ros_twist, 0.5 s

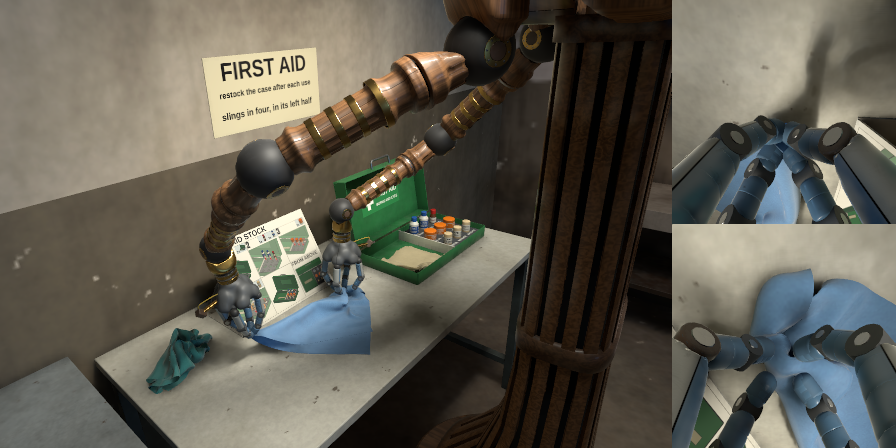R 592 27 847, 1 5 -100, -34 94 5, 30, tips 0 -25 176, 25 0 175, 0 25 175, -23 0 175. L 638 417 895, -10 -17 -98, 76 62 -18, 0, tips 0 9 180, 11 1 181, 0 -10 179, -10 -1 178. Base. Camera -231 1122 1678, 56 -73 -40, -81 -59 -5

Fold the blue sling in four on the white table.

right_twist: {linear: {x: 0.000, y: 0.001, z: 0.013}, angular: {x: 0.00, y: 0.00, z: 0.00}}
right_gripper: {position: 0.045}
right_thumb: {thumb_x: 0.000, thumb_y: -0.008, thumb_z: 0.003}
right_index: {index_x: 0.007, index_y: 0.000, index_z: 0.003}
right_middle: {middle_x: 0.000, middle_y: 0.007, middle_z: 0.003}
right_ring: {ring_x: -0.009, ring_y: 0.000, ring_z: 0.004}
left_twist: {linear: {x: 0.000, y: 0.000, z: 0.000}, angular: {x: 0.00, y: 0.00, z: 0.00}}
left_gripper: {position: 0.000}
left_thumb: {thumb_x: 0.000, thumb_y: 0.000, thumb_z: 0.000}
left_index: {index_x: 0.000, index_y: 0.000, index_z: 0.000}
left_middle: {middle_x: 0.000, middle_y: 0.000, middle_z: 0.000}
left_ring: {ring_x: 0.000, ring_y: 0.000, ring_z: 0.000}
cmd_vel: {linear: {x: 0.000, y: 0.000}, angular: {z: 0.000}}
